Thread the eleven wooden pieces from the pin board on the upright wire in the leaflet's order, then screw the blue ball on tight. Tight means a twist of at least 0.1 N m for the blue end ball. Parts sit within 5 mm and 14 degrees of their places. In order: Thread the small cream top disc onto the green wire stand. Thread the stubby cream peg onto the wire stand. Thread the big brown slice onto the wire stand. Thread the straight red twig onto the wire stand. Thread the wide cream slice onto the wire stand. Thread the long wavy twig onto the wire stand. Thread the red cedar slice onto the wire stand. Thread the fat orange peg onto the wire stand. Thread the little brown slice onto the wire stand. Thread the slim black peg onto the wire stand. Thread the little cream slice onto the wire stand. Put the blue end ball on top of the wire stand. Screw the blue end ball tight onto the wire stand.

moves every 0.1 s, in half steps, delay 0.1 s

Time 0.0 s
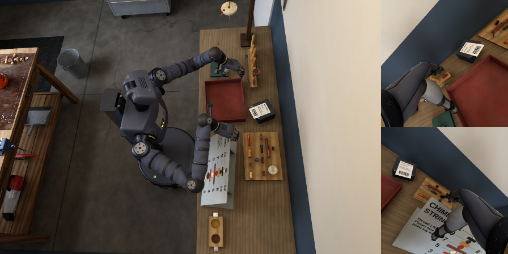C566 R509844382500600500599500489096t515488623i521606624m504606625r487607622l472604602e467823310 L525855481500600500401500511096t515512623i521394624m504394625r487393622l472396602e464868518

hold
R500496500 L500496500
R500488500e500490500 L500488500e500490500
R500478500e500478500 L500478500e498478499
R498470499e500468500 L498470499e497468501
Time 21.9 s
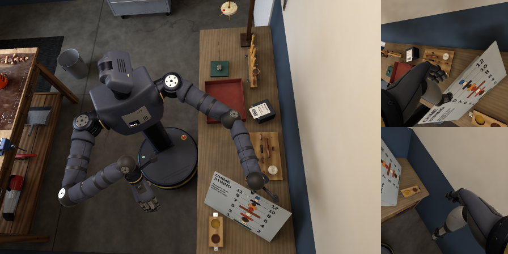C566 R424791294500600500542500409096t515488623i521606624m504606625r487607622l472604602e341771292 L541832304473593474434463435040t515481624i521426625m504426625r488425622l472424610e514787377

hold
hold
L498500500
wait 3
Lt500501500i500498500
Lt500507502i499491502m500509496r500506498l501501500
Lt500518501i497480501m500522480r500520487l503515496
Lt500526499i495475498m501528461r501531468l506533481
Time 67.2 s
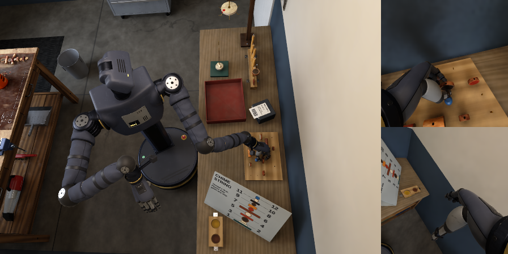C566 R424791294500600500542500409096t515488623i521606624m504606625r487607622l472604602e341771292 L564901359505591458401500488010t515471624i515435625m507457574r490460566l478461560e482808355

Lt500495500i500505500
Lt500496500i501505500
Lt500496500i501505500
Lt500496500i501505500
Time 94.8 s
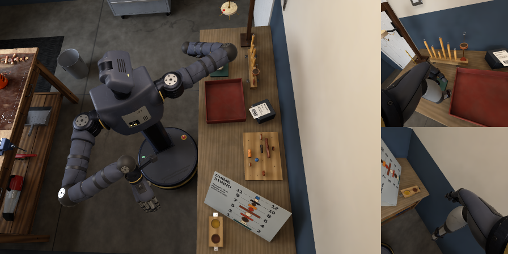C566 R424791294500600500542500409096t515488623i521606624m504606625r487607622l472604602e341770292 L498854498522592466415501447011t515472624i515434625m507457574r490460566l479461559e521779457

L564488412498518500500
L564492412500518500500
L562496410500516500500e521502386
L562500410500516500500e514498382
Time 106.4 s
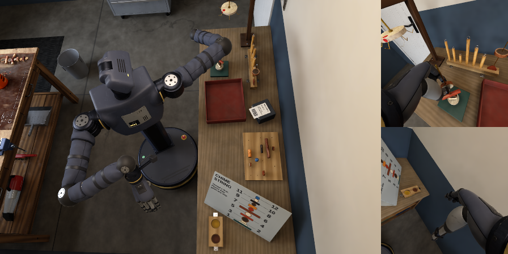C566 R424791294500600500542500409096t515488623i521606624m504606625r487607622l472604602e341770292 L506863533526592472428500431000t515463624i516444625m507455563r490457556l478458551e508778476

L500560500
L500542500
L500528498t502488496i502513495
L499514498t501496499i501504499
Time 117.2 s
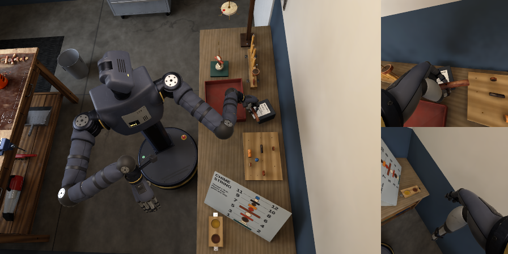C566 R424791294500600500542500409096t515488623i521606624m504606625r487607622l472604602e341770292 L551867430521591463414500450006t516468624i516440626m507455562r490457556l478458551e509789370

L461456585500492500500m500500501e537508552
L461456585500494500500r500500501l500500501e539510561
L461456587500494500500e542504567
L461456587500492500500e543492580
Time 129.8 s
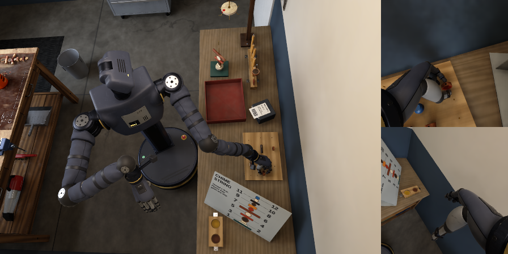C566 R424791294500600500542500409096t515488623i521606624m504606625r487607622l472604602e341770292 L564903339502591458400500494012t515472625i515434625m507457574r490460566l479461560e486802354

Lt500495500i500503501
Lt500494500
Lt500494500i500505500
Lt500495500i501507500
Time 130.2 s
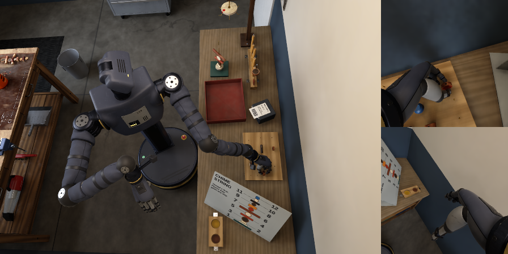C566 R424791294500600500542500409096t515488623i521606624m504606625r487607622l472604602e341770292 L564903339502591458400500494006t515468625i515437626m507457574r490460566l479461560e486802354

Lt500495500i501507500
Lt500499500i501507500
Li501506499
Lt501492497i501508497m500500499r500500499l500500499
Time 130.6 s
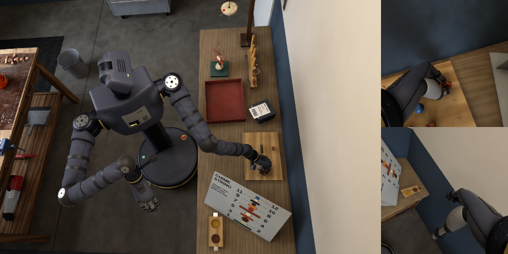C566 R424791294500600500542500409096t515488623i521606624m504606625r487607622l472604602e341770292 L564903339502591458400500494001t515466625i516443627m507457574r490460566l479461560e486802354

Lt502484495i502512495m500500497r500500497l500500497
Lt502479492i503516493l501500497
Lt502481493m500500497r500500497
Li502517493m500500497r500500497l501499498
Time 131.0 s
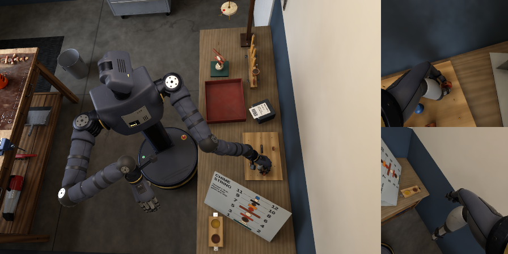C566 R424791294500600500542500409096t515488623i521606624m504606625r487607622l472604602e341770292 L564903339502591458400500494000t515464624i518445626m507457572r490460563l479461557e486802354

Lm500500497l501499498
Lm500500497r500500497l500500498
Lt504483494m500500497l500500498
Lm500500497r500499497l500500498
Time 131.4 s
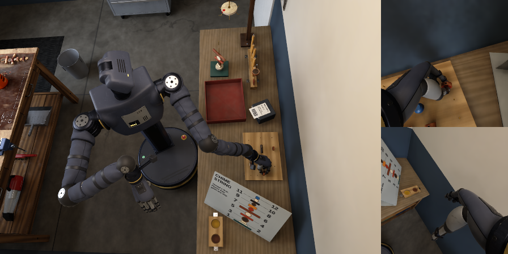C566 R424791294500600500542500409096t515488623i521606624m504606625r487607622l472604602e341770292 L564903339502591458400500494000t514463624i519445626m507457568r490460560l479460554e486802354

hold
L500498500t504482494m500500497r500499498l500499498
L500486500
L500472500
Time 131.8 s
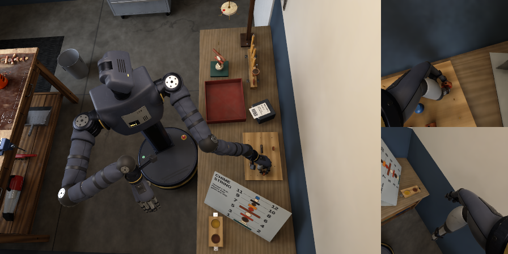C566 R424791294500600500542500409096t515488623i521606624m504606625r487607622l472604602e341770292 L564903339502591458400500494000t515463624i519445626m507457564r490459557l478459552e486801354

L501452506t505482494m500498499r500499499l500499499
L498436518500498500500e500440484
L494430544500494500500e501434486
L489432571500490500500e500438490
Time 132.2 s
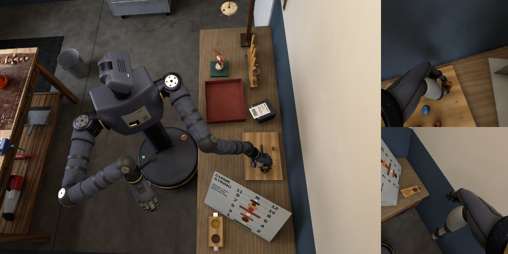C566 R424791294500600500542500409096t515488623i521606624m504606625r487607622l472604602e341770292 L564891342503591458400500493000t516463625i519444626m507455563r490458556l478458551e486789350

L489438588500488500500e507448497
L489442590500488502500e514450503
L490442592500488502500e515454506
Re500498500 L488442592500490500500e516458510
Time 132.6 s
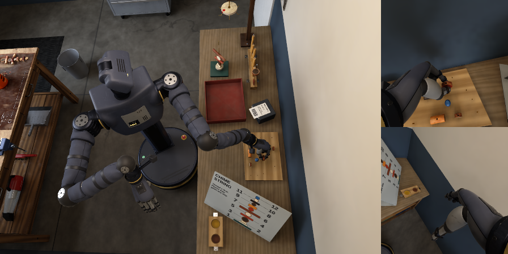C566 R424791294500600500542500409096t515488623i521606624m504606625r487607622l472604602e341770292 L561877361507591458401500484000t516464625i519444626m507455563r490458556l478458551e487778350

L489444590500490500500e522456513
L488444592500488500500e524464518
L486446593500488500500e526468521
L484450595500488500500e529470523
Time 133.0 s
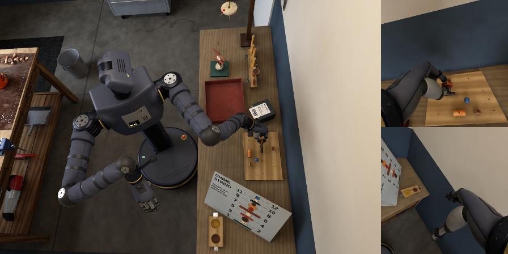C566 R424791294500600500542500409096t515488623i521606624m504606625r487607622l472604602e341770292 L559864382511591459403501475000t516464625i519444626m507455563r490458556l478458551e492769354

L479456596500488502500e534474529
L475460597500488502500e536482531
L473462598500488500500t505482493r499499500e539490536
L469466597500490500500e542494539
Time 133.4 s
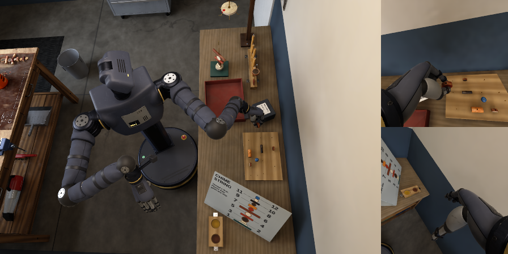C566 R424791294500600500542500409096t515488623i521606624m504606625r487607622l472604602e341770292 L554854403514591460406500466000t516464625i519444626m507455563r490458556l478458551e500765360

L466470599500490500500e546500542
L464474598500488500500e548508550
L464476598500488500500e550508557
L464474598500488500500e550510565
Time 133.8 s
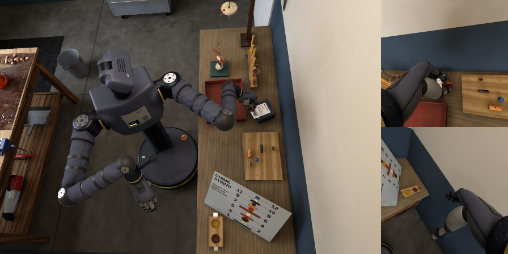C566 R424791294500600500542500409096t515488623i521606624m504606625r487607622l472604602e341770292 L547848425518591462409500458000t518463624i519444626m507455563r490457556l478458551e511766371

L464474600500488500500e550512574
L464474600500488500500
L464474598500490500500
L464474598500490502500
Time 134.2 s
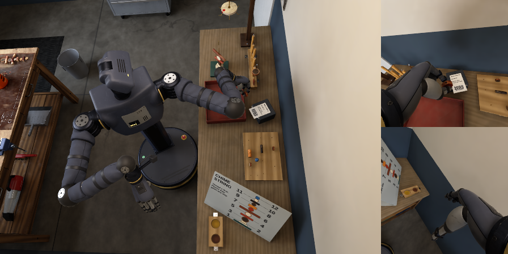C566 R424791294500600500542500409096t515488623i521606624m504606625r487607622l472604602e341770292 L539842448522591464414501450000t518463624i519444626m507455563r490457556l478458551e521769388

L464474598500488500500
L464474598500488500500
L464474600500488500500
L464472600500488500500
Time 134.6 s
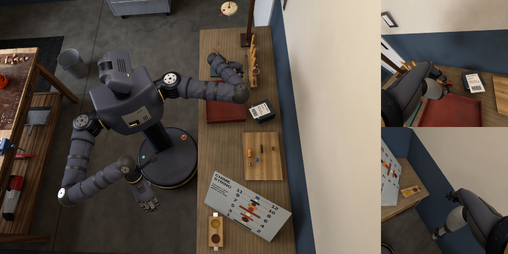C566 R424791294500600500542500409096t515488623i521606624m504606625r487607622l472604602e341770292 L531836470524591466418500442000t518463624i519444626m507455563r490457556l478458551e528773409

L462472598500488500500
L462474598500488500500
L462476598500488500500
L462478598500488500500
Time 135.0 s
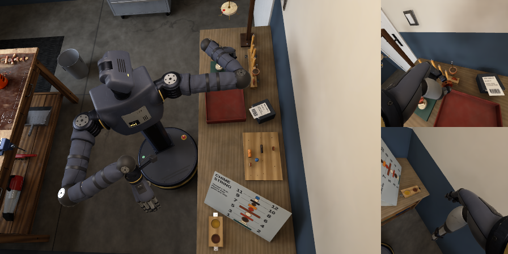C566 R424791294500600500542500409096t515488623i521606624m504606625r487607622l472604602e341770292 L523830492527591468424500435000t518463624i519444626m507455563r490457556l478458551e528776431

L464484592500492498500t501482493
L465490586500496498500
L466496582
L465500580502498500500
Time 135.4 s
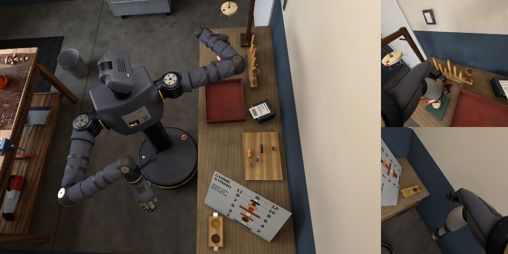C566 R424791294500600500542500409096t515488623i521606624m504606625r487607622l472604602e341770292 L515827513529590469427500432000t518463624i519444626m507455563r490457556l478458551e523776452

L463502578
L466502574
L474502558
L483500539
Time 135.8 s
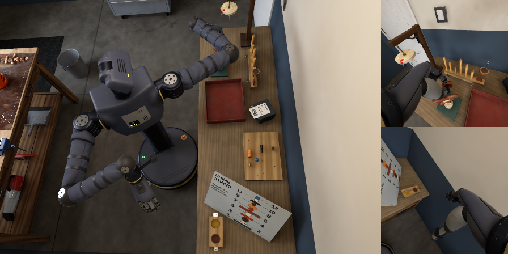C566 R424791294500600500542500409096t515488623i521606624m504606625r487607622l472604602e341770292 L508828530529591469427500431000t518463624i519444626m507455563r490457556l478458551e516777467

L491500519
hold
hold
hold
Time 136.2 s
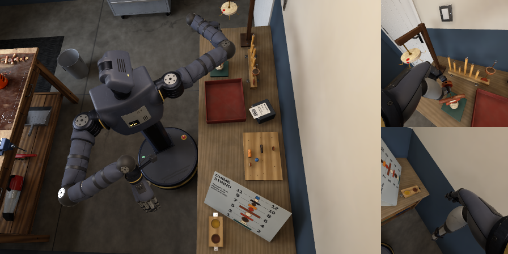C566 R424791294500600500542500409096t515488623i521606624m504606625r487607622l472604602e341770292 L506828533529591470428500431000t518463624i519444626m507455563r490457556l478458551e514777469

hold
hold
L500506502
L500512502
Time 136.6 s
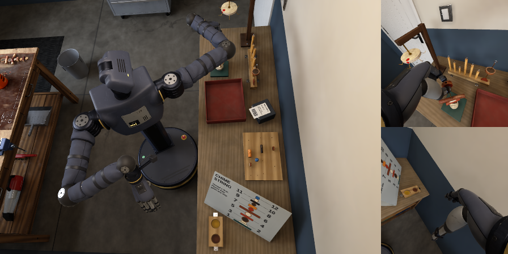C566 R424791294500600500542500409096t515488623i521606624m504606625r487607622l472604602e341770292 L506828533529591470428501431000t518463624i519444626m507455563r490457556l478458551e514777469

L500512502
L500512502
L500512500
L500510500
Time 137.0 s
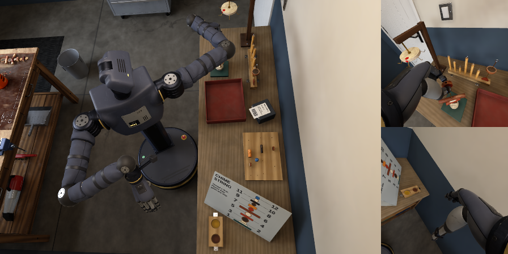C566 R424791294500600500542500409096t515488623i521606624m504606625r487607622l472604602e341770292 L506831534529591470428501431000t518463624i519444626m507455563r490457556l478458551e514777469

L500506500
hold
hold
hold
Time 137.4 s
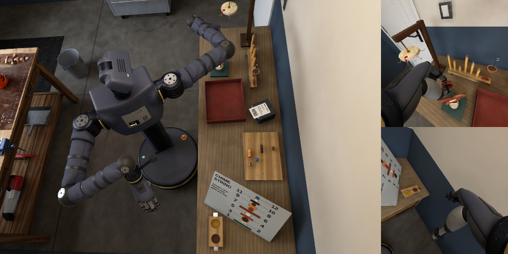C566 R424791294500600500542500409096t515488623i521606624m504606625r487607622l472604602e341770292 L506832534529591470428501431000t517464624i519444626m507455563r490457556l478458551e514778469

hold
hold
L502500500
hold
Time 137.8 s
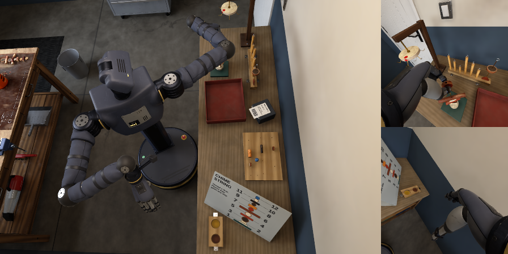C566 R424791294500600500542500409096t515488623i521606624m504606625r487607622l472604602e341770292 L506832534529591470428501431000t517464624i519444626m507455563r490457556l478458551e514778469

hold
L502512500
L502522499
L502530500
